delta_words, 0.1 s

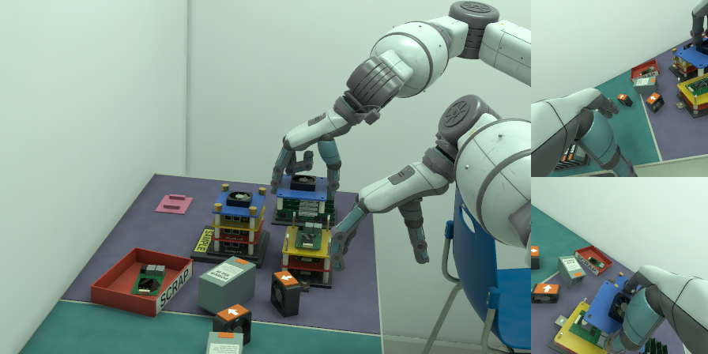R 106 523 1299, -1 100 0, -99 -1 12, 60, tips 22 6 153, 22 116 156, 9 56 78. L 215 516 1006, 0 100 0, 99 0 15, 119, tips 22 14 152, 30 -130 154, 6 -130 154. Camera 695, 2 36 93, 100 -5 0

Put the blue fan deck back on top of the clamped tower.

R right 14 down 15 near 22 tipaway 0 close 15t501528498i501475502m500499501 L right 0
